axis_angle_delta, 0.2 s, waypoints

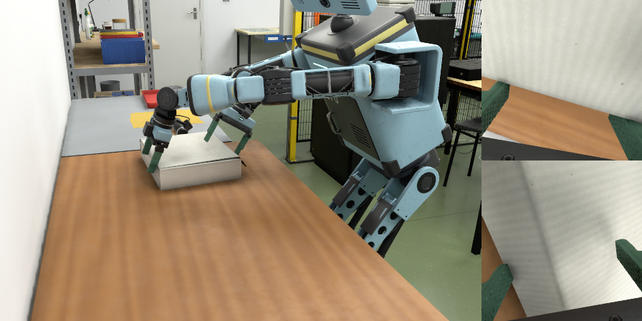R 486 -62 68, 52 5 -85, 85 7 53, 109. L 730 -8 64, 37 -14 -92, -3 99 -16, 105. Base. Camera 835 1349 561, -26 -90 -35, -96 28 0

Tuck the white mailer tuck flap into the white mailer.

right position: 0.6 -0.2 -1.4; rotation: -0.32 -0.89 -0.33 1.1; gripper: 11.0
left position: -0.1 -0.2 -0.3; rotation: -0.59 -0.01 0.81 0.7; gripper: 10.4
base: 0.0 0.0 0.0
